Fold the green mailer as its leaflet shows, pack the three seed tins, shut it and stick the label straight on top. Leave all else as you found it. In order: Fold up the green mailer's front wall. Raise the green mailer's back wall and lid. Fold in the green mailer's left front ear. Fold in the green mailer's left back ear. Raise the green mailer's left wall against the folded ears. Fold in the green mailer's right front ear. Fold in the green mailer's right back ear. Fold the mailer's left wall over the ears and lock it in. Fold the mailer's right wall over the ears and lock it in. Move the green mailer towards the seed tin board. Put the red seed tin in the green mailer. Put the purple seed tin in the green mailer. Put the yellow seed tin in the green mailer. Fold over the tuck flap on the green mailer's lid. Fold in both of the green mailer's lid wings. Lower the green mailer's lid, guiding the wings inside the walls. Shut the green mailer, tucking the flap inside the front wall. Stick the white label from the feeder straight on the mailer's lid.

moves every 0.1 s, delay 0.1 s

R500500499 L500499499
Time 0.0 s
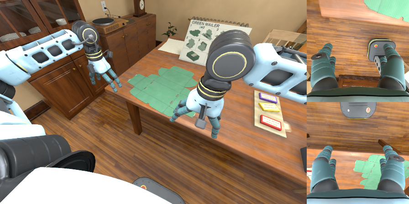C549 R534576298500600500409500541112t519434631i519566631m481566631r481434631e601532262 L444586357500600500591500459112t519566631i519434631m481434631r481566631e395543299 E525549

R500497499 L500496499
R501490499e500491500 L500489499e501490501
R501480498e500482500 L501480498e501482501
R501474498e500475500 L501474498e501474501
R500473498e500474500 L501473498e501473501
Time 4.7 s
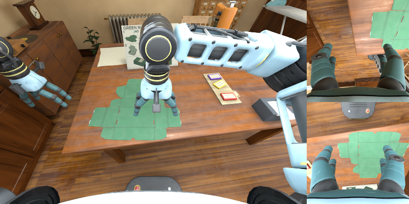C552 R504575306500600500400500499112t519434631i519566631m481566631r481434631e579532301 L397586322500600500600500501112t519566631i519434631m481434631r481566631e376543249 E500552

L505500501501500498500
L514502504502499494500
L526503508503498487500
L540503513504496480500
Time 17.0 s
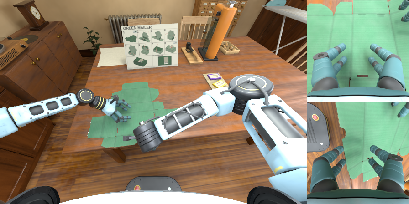C552 R495624302495593536488464592058t518461631i519535631m481535631r481461631e568557305 L465629335570571509514500401054t519535631i519465631m481464631r481535631e386561272 E500552

R496483523492500499500t500522496i500472492m500472492r500531493e504490500 L500506498r500501501
R496486526492501499500t500514498i500484496m500484496r500521496e502491500 Lm500501500r500502501
R497490527491501499500t500510499i500491499m500491499r500514498e503494500 Lm500502500r500503501
R497493528491500500500t500504501i500500502m500500502r500506500e501498500
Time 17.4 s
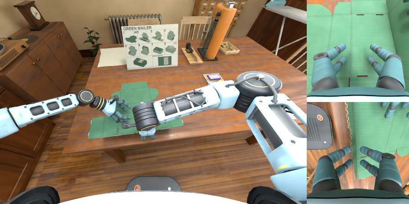C552 R494620309497596527488473595017t518479628i519512626m481512626r481481628e570554305 L465630335570571510514500401054t519535631i519465631m481463631r481533631e386562272 E500552

R497496527491500500500t500502501i500503503m500503503r500502501e498498501 Lm500503500r500504501
R497499527492500500500t500501501e496501501 Le500501501
R497503526493500499500i500503502m500503502r500501501 Lm500504500r500505501
R498506526494500499500i500503502m500503502r500501501
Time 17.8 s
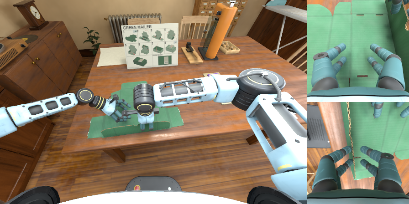C552 R493617318498599516488483598019t518479630i519514629m481514629r481480630e570552305 L465628335570571510514500401054t519535631i519465631m481463631r481533631e386561271 E500552

R498510524496500499500t500501500i500504501m500504501r500501500 Lr500506501
R498511521497500500500i500503501m500503501r500501500 Lm500504500r500506500
R499506512499500500500i500503501m500503501r500501500 Lm500505500
R501500501502500501500t500501500r500501500 L500505498r500507500
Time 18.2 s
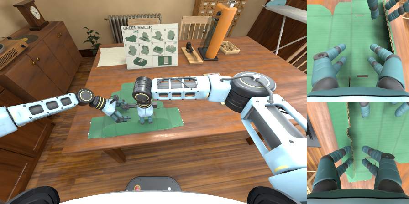C552 R492621326499599511488489599023t518478631i519517630m481518630r481478631e567555305 L465629335570571510514500401054t519535631i519465631m481463631r481534631e386560272 E500552

R502492486504500501500 L499501498
R504489474506500501500i500501500m500501500 L497496497499500500500
R504491466507500501500i500501500m500501500r500501499 L495490497495498499500m500505499r500507500
R504497463508500501500 L493483498490494498500t500494500i500506500m500508499r500496500
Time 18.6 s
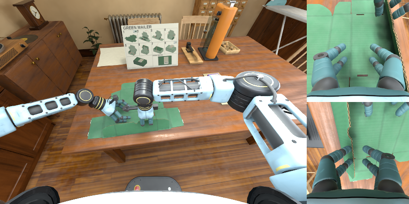C552 R493619321498599515488485598024t518478631i519519631m481519631r481479631e569554304 L464628334570571509514499401054t519535631i519465631m481466631r481538631e386560271 E500552

R505506465507500500500e503497500 L491479499485491497500t500488500i500512500m500511500r500489500
R505513468505500500500 L488477501482489496500m500505500r500488500
R504517471504500500500 L485477503480488496500t500495500i500505500m500504500r500488500
R504517473504500501500t500504500i500496500m500496500r500503500 L482477504480488496500t500497500i500504500m500503500r500495500
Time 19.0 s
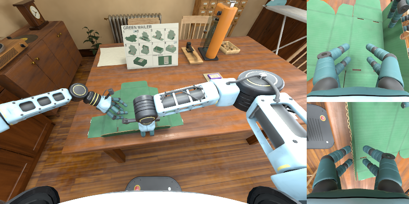C552 R494620310497597523488477597025t518479631i519519631m481520631r481479630e571553304 L460621334572569505524482405034t519525631i519475631m481474631r481530631e384558269 E500552

R503512480 L479478504480488496500i500502500r500495500
Rt500504500m500496500 L477480505480488496500t500495498i500508498m500507498r500494498
Rt500504500i500496500m500501500r500503500 L474482506480488496500t500499500i500501500m500501500r500499500
Rt500504500i500496500r500503500 L473485508480488496500r500499500
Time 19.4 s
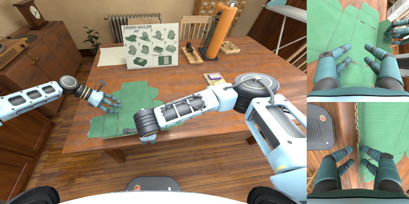C552 R495624304496596526488474596017t518483631i519516631m481516631r481482630e570555304 L453614336575566499535458416027t519522630i519479631m481479630r481523631e384556268 E500552

Rt500504500i500496500r500503500 L472487508480488496500t500502501
Rt500504500i500496500r500503500 L473490508480488496500
Rt500504500i500498500r500503501 L472491509481488496500
Rt500504500i500501500r500503501 L472494510481488496500
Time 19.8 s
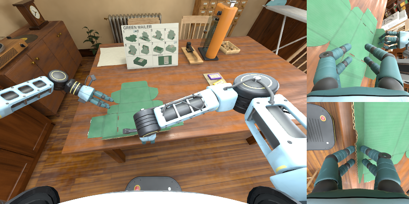C552 R495624304497597526488474596008t518488631i519512631m481518631r481485630e570555304 L443609339579561495543438435029t519523631i519478631m481478631r481523631e384556269 E500552

Rt500504500r500498500 L471497510481488496500e507500511
Rt500504500r500497500 L472500510480488496500
Rt500504500 L474504511480488496500
Rr500500501 L477507511480488496500e515516517
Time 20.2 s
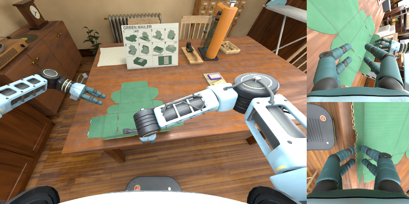C552 R495624304497597526488474596005t518492631i519513631m481518631r481484631e570555304 L433608342583555493547423458029t519523631i519478631m481477631r481523631e386556272 E500552

Rt500506497i500488496m500488497r500513496 L482511510481488496500e516521515
Rt500515491i500473486m500473488r500528487 L486514508481487497500e515523513
Rt500523484i500462474m500462476r500538474 L490514505481487497500e515524512
R502499499500500501500t500525482i500463472m500467477r500531476 L493513504481488497500e516521511
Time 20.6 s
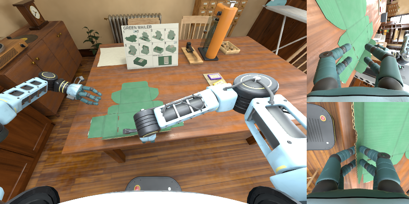C552 R495625304496597526488474596000t518495630i519509630m481510629r481495628e570555304 L426612346587549493548414484029t519523631i519478631m481477631r481523631e391562277 E500552

R504495499499500505500m500469478r500529477 L496508501487492497500
R507490499499500511500 L499504500
R509486500498500516500r500528478 L501500499498499500500
R511485500498500517500t500523484r500528479
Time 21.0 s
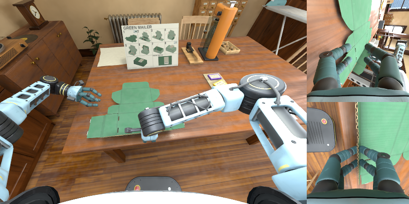C552 R496623304489596525490474596000t518496629i519509630m481509628r481496627e574555303 L425616347589545494545411501029t519523631i519478631m481477631r481523631e395567279 E500552

R508490500498500512500
R504494500
hold
hold
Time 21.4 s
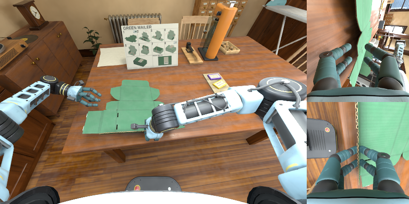C552 R498619304477595523493474596000t518496629i519509630m481509628r481497627e585555301 L425615347589545494546411501029t519523631i519478631m481477631r481523631e394567280 E500552

hold
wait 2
R502501499
R502501498
hold
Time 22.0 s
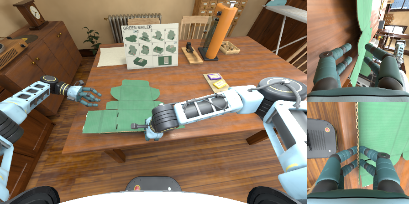C552 R498619304478595523493474596000t518496629i519509630m481509628r481497627e585555301 L425615347589545494546411501029t519523631i519478631m481477631r481523631e394567279 E500552

hold
hold
L510509500500499498500
L520519501500499496500e511517503
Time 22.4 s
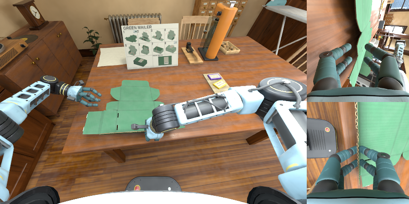C552 R498620304478595523493474596000t518496629i519508630m481509628r481497627e585556300 L425615347589545494546411501029t519523631i519478631m481477631r481523631e395567280 E500552

L531521503500499496500e513519504
L537515506e512517503
L541508508e512513504
L541506509t500495500i500505500m500504500r500495500e512510505
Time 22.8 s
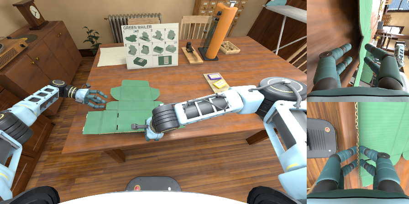C552 R498619304478595523493474596000t518496629i519508630m481509628r481497627e586555300 L433621349591542495542409502029t519523631i519478631m481477631r481523631e398572280 E500552

L537505508e512507506
L533505507t500495500i500505500m500504500r500495500
L530504506t500495500i500505500m500504500r500495500
L528504506t500495500i500505500m500504500r500495500
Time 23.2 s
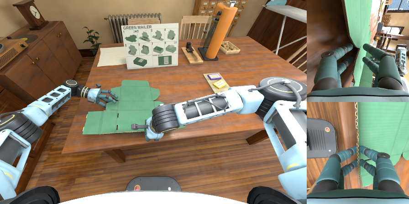C552 R498619304478595523493474596000t518496629i519508630m481509628r481497627e585555300 L446624352591542495542409502021t519518631i519482631m481481631r481519631e401575282 E500552

Ri500464471r500527480 L519502503t500495500i500505500m500504500r500495500
Lt500495500i500505500m500504500r500495500
L503499499t500495500i500505500m500504500r500495500
Lt500495500i500505500m500504500r500495500
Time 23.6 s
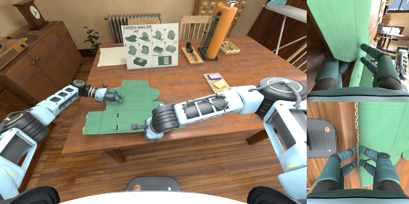C552 R498619304478595523493474596000t518496629i519508630m481509628r481497627e585555300 L453625354591542495542409502009t519512631i519487631m481485631r481514631e404576284 E500552

Lt500495500i500505500m500504500r500495500
L501499499502500500500t500495500i500505500m500504500r500495500
R499502499500500498500 L500498499508501498500t500500499i500501500m500504500r500495500
R497504499501500496500 L500498498516502497500t500498499i500503499m500501500r500499500
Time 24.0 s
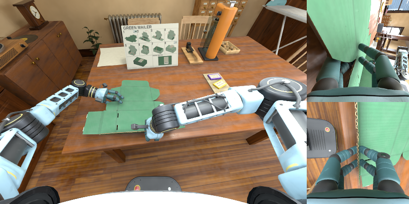C552 R498619304478595523493474596000t518496629i519508630m481509628r481497627e585555300 L453625354591542495542409501001t519508632i519491632m481490631r481509631e404576284 E500552

R496507498501500493500 L500499496521502496500t500488494i500520490m500515492r500483491
R495508498501500493500 L500500495523502496500t500478487i500534477m500530480r500469478
R495508498501500492500 L499501494523502496500t500473481i500542465m500537470r500460467
R496508499501501492500 L499502494524502496500t500475482m500536471r500462468
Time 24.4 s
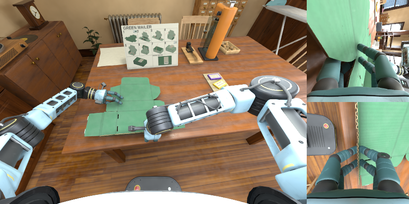C552 R497621304485596525491474596000t518496629i519508630m481509628r481496627e580556302 L453625353592539502538409481000t519504630i519491632m481493630r481507631e401578280 E500552

R496508499501501492500 L499502493524502496500t500476484i500542465r500463469
R497507498501500493500 L500502493523501496500e492506486
R500505499501500495500 L502499492520501497500i500541466r500463470
R503504500500501498500 L504497493517502499500
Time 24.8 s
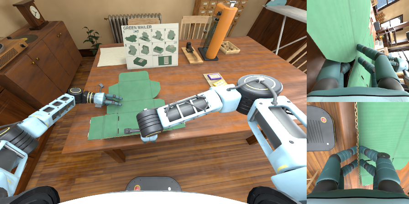C552 R496624303495596526488474596000t518496629i519508629m481509628r481497627e572556304 L452625352594533510533416457000t519503629i519491632m481493630r481506630e397581274 E500552

R504503500 L506496494515503500500
Rt500522485 L508495494514503499500
R506503500 L511493493516504499500
R508503501500501500500 L513492492519505499500e500509491
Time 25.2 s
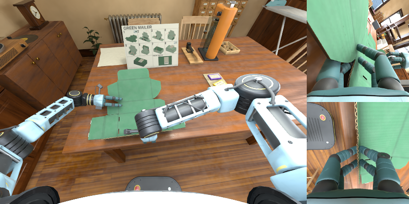C552 R496624303497596526488473596000t518496629i519508629m481509628r481496627e572556304 L453624351595529514532426441000t519503629i519491632m481493629r481506630e396582271 E500552

R510503501500502500500 L515491492521506499500
R512503501 L517492491522507498500
R513504501499502500500 L519492491522508498500
R514504502499503500500 L520493490522508499500
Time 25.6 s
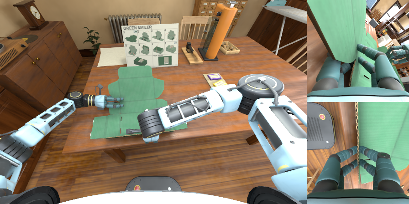C552 R499624304497596527490473596000t518496628i519508629m481509628r481496627e574556304 L457621349596525515527441424000t519503629i519491632m481493629r481506630e395584268 E500552

R515504502e512497498 L521494490522508499500
R516504502500503500500 L522495490522509500500
R516504501500503500500 L522496490522509500500
R516504501501503500500 L522496490522509500500i500541465m500535472
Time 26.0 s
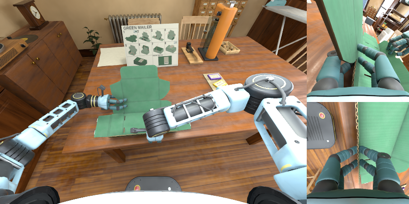C552 R503624304498596526493474596000t518496628i519508629m481509628r481496627e578554303 L463619346597520512519463409000t519503629i519492631m481493629r481506630e396586267 E500552

R516504501504503500500 L522497489522509500500
R516504500508503500500 L521498489521510500500e507504503
R516505499510502500500 L521499489521510501500
R515505498511502500500 L520499489521510501500
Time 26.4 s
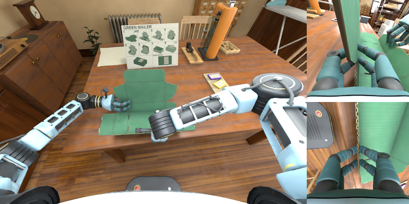C552 R508624304499595530496470595000t518496628i519508629m481509628r481496627e582554302 L469617343598518508510488401000t519504629i519492631m481493629r481506630e398589267 E500552

R514505498512502500500 L519500488521510501500
R514505498512503500500 L518501488521511502500
R512504498512503501500 L516503488521510503500m500534473
R511504498512502501500 L515504488521510503500
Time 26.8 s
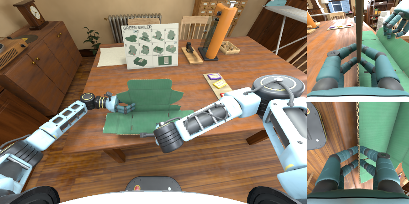C552 R512625304499590543498457590000t518496628i519508629m481509628r481497627e583555302 L475617340598517502499513401000t519505630i519493631m481494629r481506630e400590267 E500552

R510504498512502500500 L513504487521510503500
R508504498512501500500 L511504487521509503500
R505504498512501500500t500522487i500463470r500526481 L508505487521508504500
R503504498512501500500 L505506488519507504500i500539468m500533475
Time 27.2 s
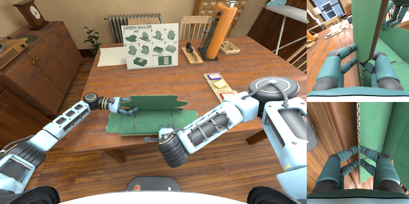C552 R516625303500583555500445583000t518496628i519508629m481509628r481497627e582556302 L479619336598521496488538408000t519505630i519493630m481494629r481506630e401592267 E500552

L504505490513506504500
R501502499
hold
R501501501501500500500 L503500498500501501500
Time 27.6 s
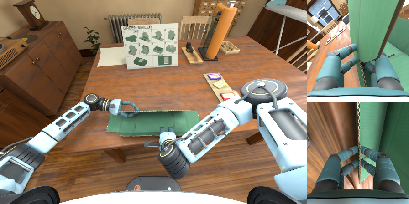C552 R516626302500577564500436577000t518496628i519508629m481509628r481497627e579559302 L479620333597525494482553417000t519506630i519493630m481494629r481506630e400592266 E500552

hold
hold
R501502500504501500500e493500502 L503503494506502502500
R501502499508501500500 L503506491513504504500t500473482m500533476
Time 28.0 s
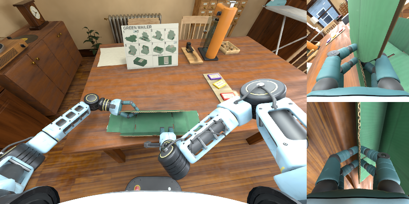C552 R516626302500577564500436577000t518496628i519508629m481509628r481497627e579559302 L479620333597525494481554418000t519506630i519493630m481494629r481506630e400592266 E500552

R501503498511500500500 L502508488519504504500e493498493
R500503498512500500500 L502509487521504504500
L502511487521502503500
R500502500505501500500 L502511489520501502500
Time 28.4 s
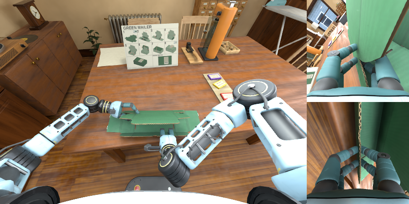C552 R516626302499570572500428570000t518496628i519508629m481509628r481497627e575560303 L479622330596529496477568430000t519506630i519493630m481494629r481506631e398592263 E500552

L502509491514501501500
R500501501 L503505494506501501500
Rt501521487m500468476r500525482 L503500498495501501500t500473481m500531477r500462468
R500501502499500500500 L503496502485501501500
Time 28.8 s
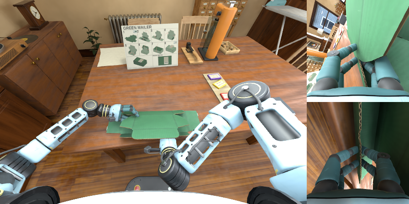C552 R516626302500567575500425567000t518496628i519508629m481510629r481497626e573562303 L479624329595530502476579444000t518505630i519493630m481495628r481507631e397592259 E500552

R500500503495501500500 L503493505479501500500
R500498504490501500500 L503491508477500500500
R500497505487501500500 L503491508476498499500
R500497504485500500500 L502491507476497498500
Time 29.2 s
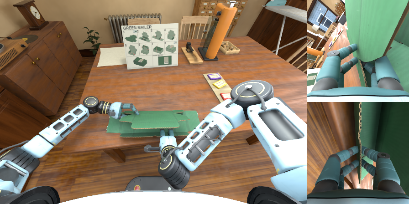C552 R516626302500570571500429570000t519496628i519508629m481510629r481497626e575560303 L479622330595530496476567430000t518506630i519493630m481495628r481507631e398592263 E500552

R501498503485500500500e520487497 L502492506476496498500
R501498502484500500500 L502493506477496498500
R501498502484500500500 L502494507477495498500
R501498503484500500500 L503494507476495498500
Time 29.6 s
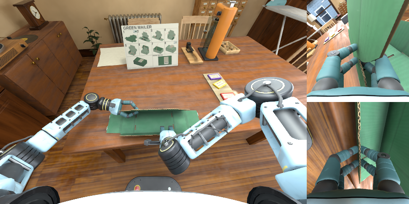C552 R516625303500582558500442582000t519496628i519508629m481510629r481497627e582556302 L479620333596525492481547414000t518506630i519493630m481494629r481506631e400591266 E500552

R501499503484499501500 L502495508476494498500
R501500503484500501500 L502496508476494498500i500538470m500532478e504497509
R501502503484500500500 L503497509476494499500
R500503504484500500500 L503498511476495499500
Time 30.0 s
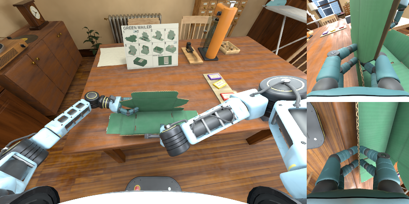C552 R516625303499591542499458591000t519496628i519508629m481509628r481497627e587554300 L479618336598520493488523403000t518506630i519493630m481494629r481506630e402591269 E500552

R500504505484500500500 L503499512476496500500t500472480m500533476r500464469
R500505507484500501500 L503500513476497500500
R501505508484501500500e502498499 L503501513475497500500
R500505508485500500500t500524484i500465473r500529477 L503502513475497500500t500478486i500531479m500527483r500471479
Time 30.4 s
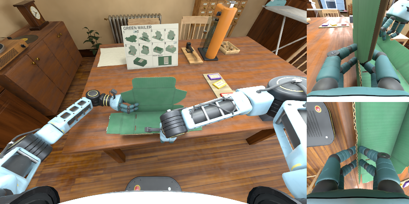C552 R516625304500597525499475597000t519495629i519507629m481509628r481496627e590553299 L479618341598517493493497400000t518505630i519493630m481493629r481505630e404590274 E500552

R500506506489500500500 L503503513475498501500t500492497i500512495m500510496r500489495
L504503512476498501500t500501500i500499500m500499500r500501500
L504503509483499501500t500503500i500497500m500497500r500503500
Lt500504500i500495500m500496500r500505500
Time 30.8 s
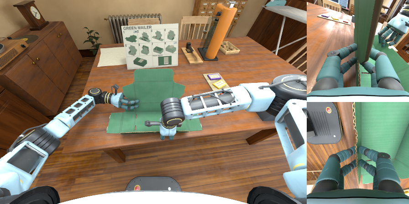C552 R516624306500599512498488599000t519495629i519507629m481508627r481496627e591552299 L479618346599515491496470405000t518507631i519492631m481491630r481506631e409589279 E500552

Lt500518500i500482500m500483500r500520500
Lt500522500i500481500m500477500r500521500
Lt500516500i500485500m500483500r500516500
L498499500499500500500t500506500i500493500m500494500
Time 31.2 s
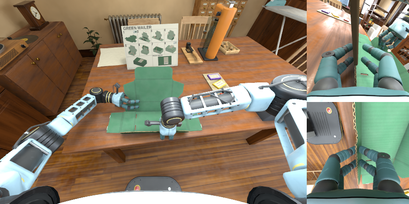C552 R516624306500599512499488599000t519495629i519507629m481508627r481496627e590552299 L479619347598515491497463407027t518522631i519479631m481477630r481520631e411589280 E500552

L488498501
L476496502m500502501
L461494502501500501500
L451494499503500503500e480487495
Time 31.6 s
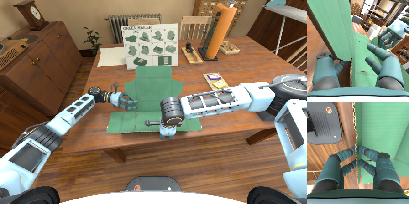C552 R516624306500599512499488599000t519495629i519507629m481508627r481496627e590552299 L476618347598514490497462408040t518528631i519472631m481471630r481527631e410589280 E500552

L448496487507500506500
L452500472511500510500
L462504456513501512500
L472507446514501513500
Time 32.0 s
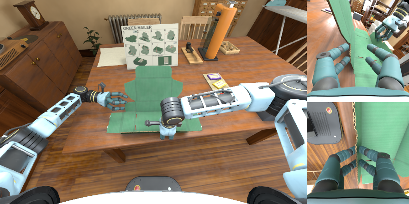C552 R516624306500599512499488599000t519495629i519507629m481508627r481496627e590552299 L459617343597521492499468405040t518528631i519472631m481471631r481528631e400585274 E500552

L479509440514502513500
L483511439514502513500
L491512441514502513500
L501514446513502512500
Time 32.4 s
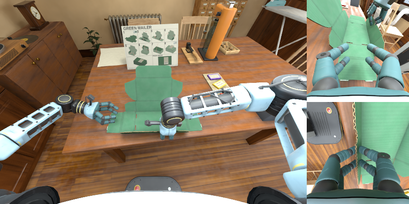C552 R516624306500599512499488599000t519495629i519507629m481508627r481496627e591552300 L450620325593538497503485401040t518528631i519472631m481471631r481528631e384576256 E500552

L514513462511501510500
L523512479507501507500
L520508492e500499501
hold
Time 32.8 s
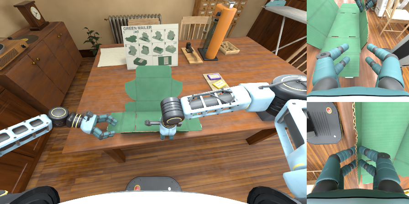C552 R516624306500599512499488599000t519495629i519507629m481508627r481496627e590552300 L453625310587549502503499400040t518528631i519472631m481471631r481528631e378566246 E500552

hold
hold
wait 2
L501500501
L501501502
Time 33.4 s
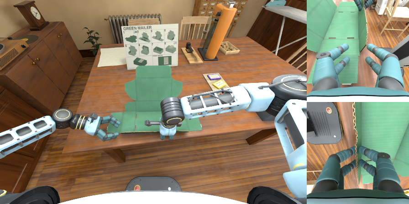C552 R516624306500599512499488599000t519495629i519507629m481508627r481496627e590552300 L456626310586550502502500400040t518528631i519472631m481471631r481528631e378566247 E500552

hold
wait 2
Lr500501500
Lt500505502i500495502m500495502r500506502
Lt500518503i500482503m500483503r500518503
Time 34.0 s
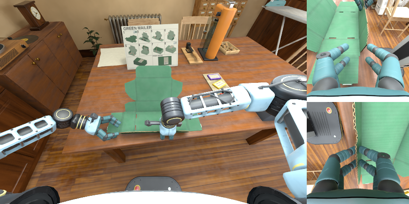C552 R516624306500599512499488599000t519495629i519507629m481508627r481496627e590552300 L456626310586550502502500400040t518528631i519472631m481471631r481528631e378567247 E500552

Lt500527502i500470502m500470502r500530502
Lt500531498i500468498m500468498r500532498
Lt500522497i500477497m500476497r500524497
Li500487497
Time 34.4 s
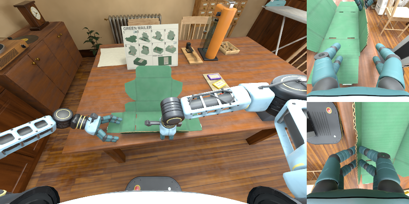C552 R516624306500599512499488599000t519495629i519507629m481508627r481496627e590552300 L456626310586550502502500400091t518554634i519447634m481447634r481553634e378567247 E500552

hold
hold
Lt500494500i500505500m500506500r500494500
Lt500488500i500512500m500512500r500488500
